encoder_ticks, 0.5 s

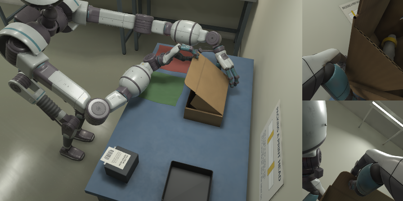R joints 92 15 -77 93 -54 -73 92, 895 129 1075, 99 -1 -17, 17 0 99, 0, tips 22 53 151, 30 73 154, 6 74 154. L joints 106 21 -58 35 96 -49 -50, 1088 174 916, 26 -17 -95, -66 69 -30, 105, tips 21 5 154, 30 -121 155, 6 -121 154. Torso joints 385. Base. Camera 998 -1006 1939, -20 65 -74, 96 29 0
3099,2220,1176,3106,1433,1222,3095,0,22,53,151,30,73,154,6,74,154,3254,2283,1388,2450,3140,1491,1482,105,21,5,154,30,-121,155,6,-121,154,385,0,0,2048

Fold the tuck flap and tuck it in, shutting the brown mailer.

3091,2219,1165,3086,1389,1223,3125,0,23,54,150,30,70,153,6,73,153,3254,2281,1388,2447,3140,1491,1480,105,21,5,154,30,-121,155,6,-121,154,385,0,0,2048
